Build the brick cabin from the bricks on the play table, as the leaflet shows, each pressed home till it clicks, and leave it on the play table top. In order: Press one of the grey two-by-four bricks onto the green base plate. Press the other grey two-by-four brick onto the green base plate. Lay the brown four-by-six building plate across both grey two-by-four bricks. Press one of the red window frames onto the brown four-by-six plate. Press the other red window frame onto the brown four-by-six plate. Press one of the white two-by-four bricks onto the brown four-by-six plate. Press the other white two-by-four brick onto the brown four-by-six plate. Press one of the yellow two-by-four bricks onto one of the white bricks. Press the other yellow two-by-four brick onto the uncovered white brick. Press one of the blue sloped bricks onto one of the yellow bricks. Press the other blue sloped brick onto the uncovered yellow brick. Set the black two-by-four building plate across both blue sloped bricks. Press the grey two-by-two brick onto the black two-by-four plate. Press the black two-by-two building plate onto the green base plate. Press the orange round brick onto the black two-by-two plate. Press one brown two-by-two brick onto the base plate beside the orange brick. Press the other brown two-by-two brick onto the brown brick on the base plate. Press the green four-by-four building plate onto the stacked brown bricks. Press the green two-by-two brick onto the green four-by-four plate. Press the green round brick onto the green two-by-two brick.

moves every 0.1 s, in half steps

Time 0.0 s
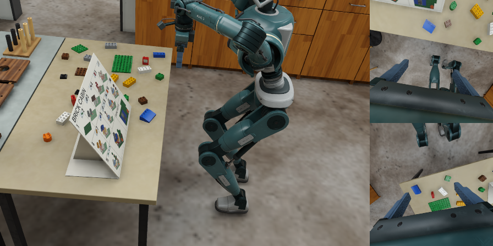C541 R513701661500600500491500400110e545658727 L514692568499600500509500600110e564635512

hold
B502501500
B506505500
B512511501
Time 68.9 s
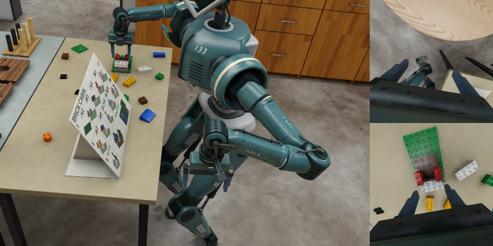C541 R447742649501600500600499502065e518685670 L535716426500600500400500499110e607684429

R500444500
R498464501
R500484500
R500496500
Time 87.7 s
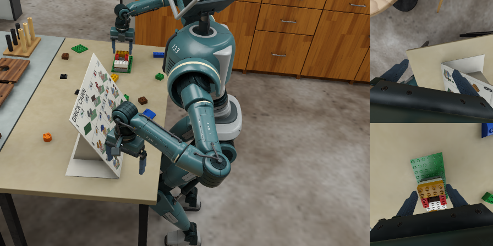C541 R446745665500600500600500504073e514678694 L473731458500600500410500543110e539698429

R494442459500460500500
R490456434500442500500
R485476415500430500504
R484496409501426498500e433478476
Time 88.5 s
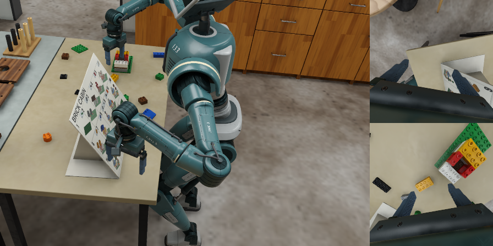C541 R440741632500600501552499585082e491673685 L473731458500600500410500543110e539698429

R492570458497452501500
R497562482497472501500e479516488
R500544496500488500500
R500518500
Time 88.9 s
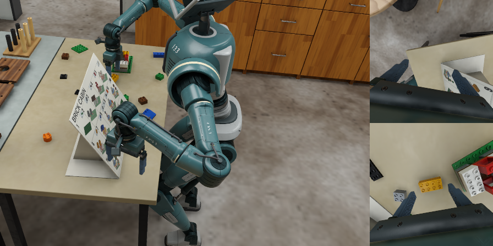C541 R439753627500600500530500595082e485676682 L473731458500600500410500543110e539699429

hold
hold
R500500500
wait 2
R500506500
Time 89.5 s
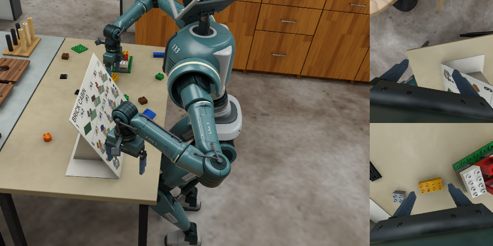C541 R439754627500600500530500595082e485676682 L473731458500600500410500543110e539699429

R498514499500500500493
R497524498
R498528499500502500492
R499524502
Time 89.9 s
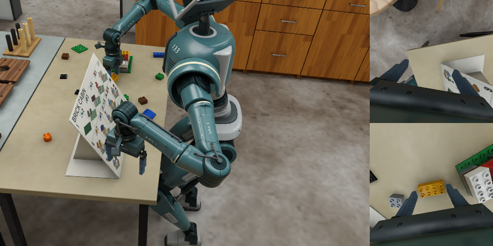C541 R439759626500600500531500595073e484678681 L473731458500600500410500543110e539699429

R499516502
R500510500
R501506498500500500483
R500504500
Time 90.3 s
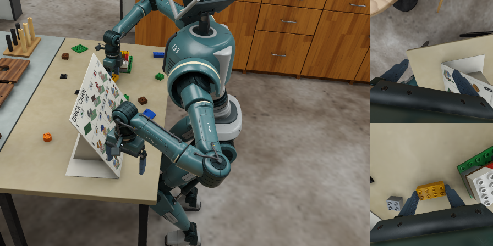C541 R439761626500600500531500595063e483679680 L473731458500600500410500543110e539699429

R500504500
hold
hold
R500492500500506500500
R501478503500516500490
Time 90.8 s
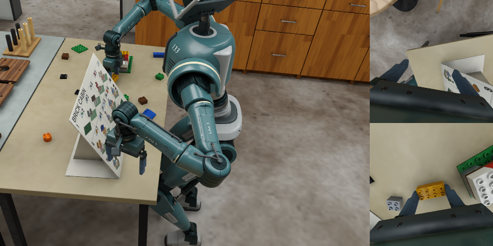C541 R439761626500600500532500595063e483679681 L473731458500600500410500543110e539699429

R502456508500532500500
R505442515500548500500
R506440525500562500500e529476517
R510448534501568498500e534478520
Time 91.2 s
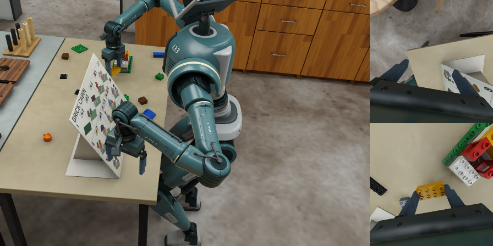C541 R440749630500600500563500578062e488675684 L473731458500600500410500543110e539699429

R512454542501572498500
R515460549500572500500
R518466552500570500500
R517474554501568498500
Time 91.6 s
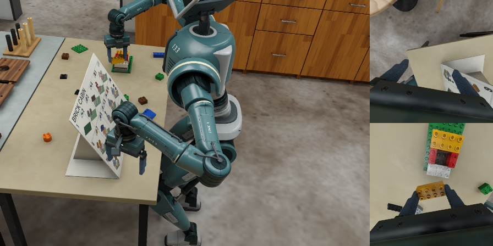C541 R443740640500600500594500535062e499674689 L473731458500600500410500543110e539698429

R515494546501556498500
R511514537500540500500
R507526523500526500500
R502528508500512500500
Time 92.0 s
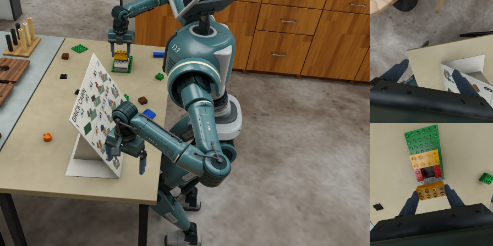C541 R446742648500600500600500502062e505676692 L473731458500600500410500543110e539698429

R500518500
R500506500500500500500
hold
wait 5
R500504504
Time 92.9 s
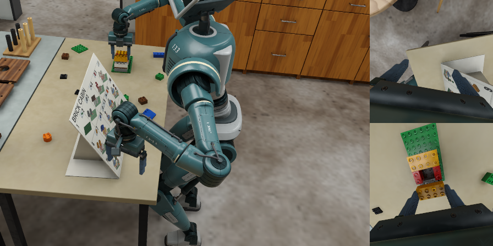C541 R446744648500600500600500501062e505676692 L473731458500600500410500543110e539698429

R498508508
R499508506
R501508503
R500510500
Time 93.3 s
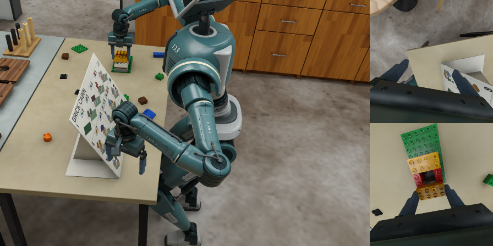C541 R446746649500600500600500501062e506677692 L473731458500600500410500543110e539698429

R500512500
R500516500501500498500
R501518498
R501524498
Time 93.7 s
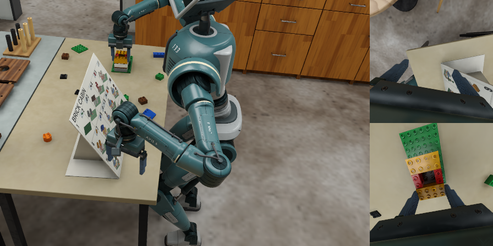C541 R446747649501600501600499501062e505677692 L473731458500600500410500543110e539698429

R501530498e496502500
Re494500499 Le500504500
hold
hold
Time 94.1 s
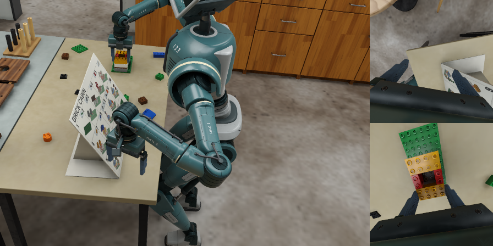C541 R446748649500600501600500501062e505677692 L474732458500600500410500543110e539699430

hold
hold
R500514500
R502502501498500499510
R500500500498500499508
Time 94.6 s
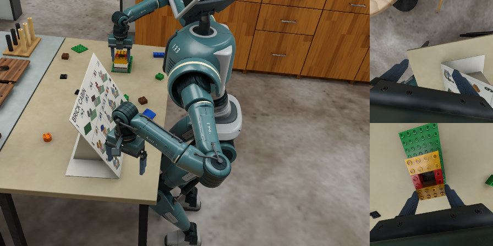C541 R446748649501600501600499501066e505677692 L473731458500600500410500543110e539699429

R501500498500498500500
hold
R500500500500500500500
hold
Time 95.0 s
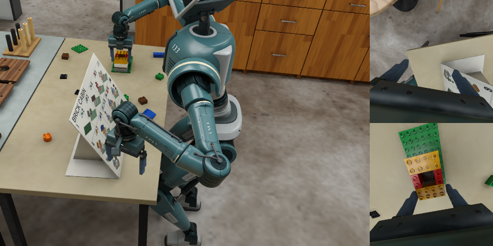C541 R446748649501600501600499501070e505677692 L473731458500600500410500543110e539699429

hold
hold
R500486500
R501470498500498500500
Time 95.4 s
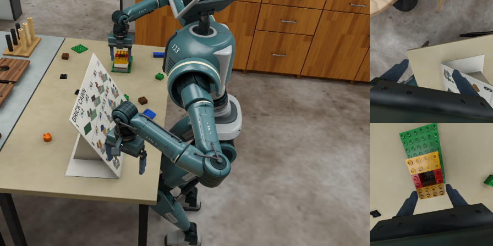C541 R446746649501600501600499501070e505677692 L473731458500600500410500543110e539699430

R505450487500492500500
R514440473500486500500
R526450444500480500500
R539470418500474500503
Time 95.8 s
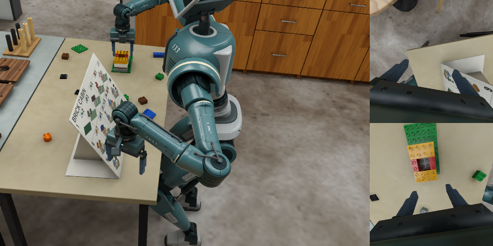C541 R450735640500600501599500514072e505674692 L473731458500600500410500543110e539699430

R546494402500468500500e457478482
R548508396500464500500e440478472
R549512397500462500500
R549514397498460499503
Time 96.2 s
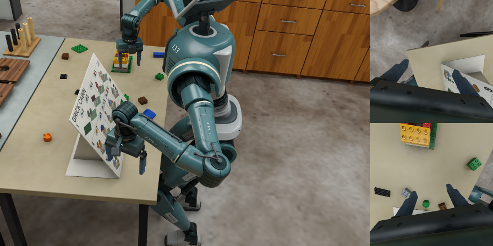C541 R460737618500600501592500540076e493670686 L473731458500600500410500543110e539699429

R549514397498458499500
R550512395498456499500
R549512397498456499500e409492411
R549514397498458499503e410496400
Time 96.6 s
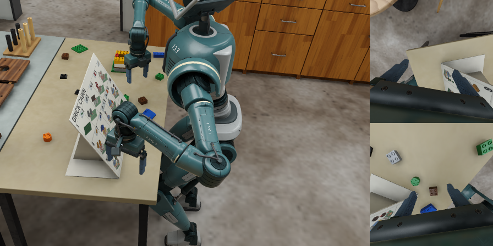C541 R471739595499600501573499568079e473669670 L473731458500600500410500543110e539699429

R548514399498460499500e418500387
R547512397498462499500e428504378
R548516396498466499500e438512373
R546524402498470499500e453520375
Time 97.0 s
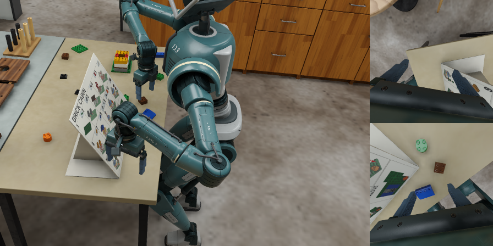C541 R481743572500600501552499585079e457670643 L473731458500600500410500543110e539698429

R537538422498476499500e471530397
R525550445498482499503e484536425
R514546473
R505534491
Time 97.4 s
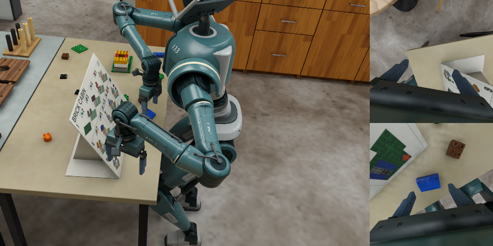C541 R486752562500600501543499590082e452676625 L473731458500600500410500543110e539699429

R500518500
hold
hold
R500500500
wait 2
R497506498500498500497
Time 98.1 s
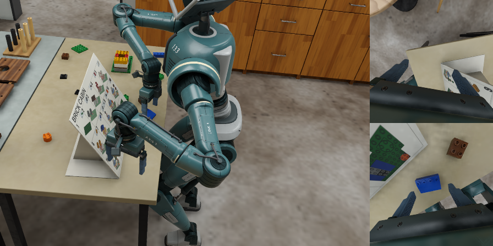C541 R486754562500600500543500590082e452678625 L473731458500600500410500543110e539699429

R493514496500498500492
R491526495
R494532494
R499528497
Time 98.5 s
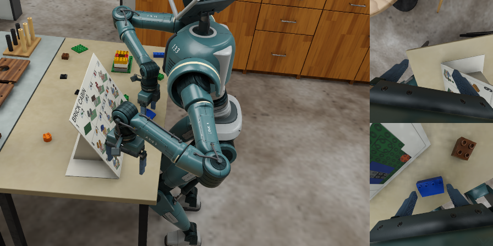C541 R484759561500600500542499591074e452681624 L473731458500600500410500543110e539699429

R500520500499500502496
R500512500
R500506500500500500485
R500504500
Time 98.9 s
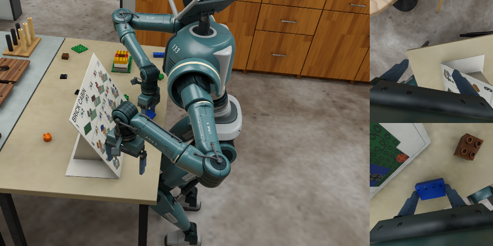C541 R484762561500600500542500591064e452683624 L473731458500600500410500543110e539699429

hold
hold
R499488502500504500500
R496468507500508500490
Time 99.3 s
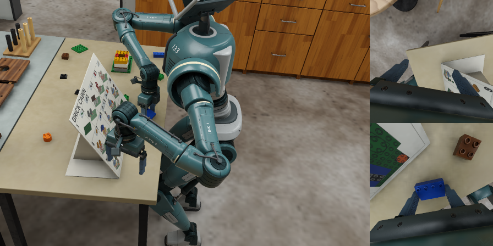C541 R484760561500600500544500590063e452683624 L473731458500600500410500543110e539699429

R487444530500514500500e505454543
R476432556500520500500e513442580
R463442583500528500500
R456460602503534499500
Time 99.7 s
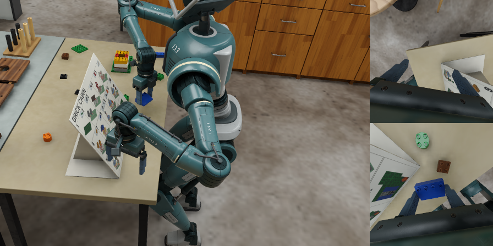C541 R478747575500600500559501581063e455673640 L473731458500600500410500543110e539699430

R451470610503538499500
R449474614500542500500
R449476614500544500500
R450478612503544499500e596490601
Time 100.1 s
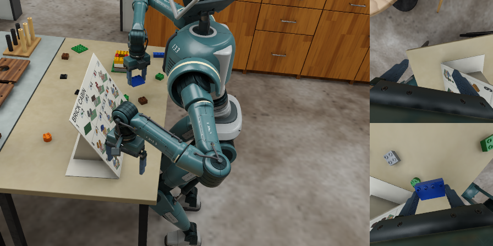C541 R467741600500600499581500558063e473670670 L473731458500600500410500543110e539699430

R449478614504546500500
R449476614502546501500
R449478614502544501500
R448478616502542501500
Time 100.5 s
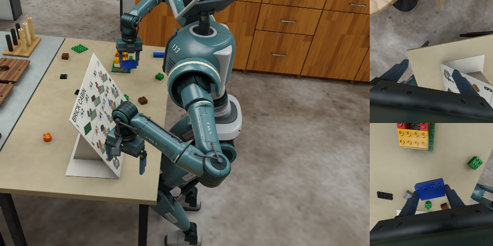C541 R457736625500600500596500528063e495671687 L473731458500600500410500543110e539699430

R449480614503538499500
R447482613503534499500
R455500596502526501500e533502510
R465520575502518501500e519504507
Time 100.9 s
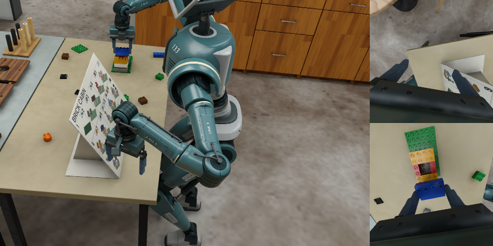C541 R447735648500600500600500505063e507673692 L473731458500600500410500543110e539699429

R479532543502512501500
R493534517
R498522503
hold
